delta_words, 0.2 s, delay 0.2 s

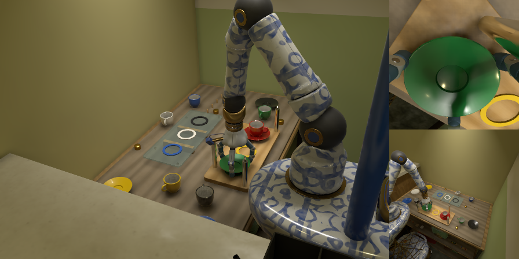R 90 775 996, 0 100 0, 26 0 97, 100, tips 0 -62 147, 48 28 147, -48 28 147. Base. Camera 839, -4 53 85, 100 7 0

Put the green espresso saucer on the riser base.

R down 13 tipaway 0 close 2 B500500500
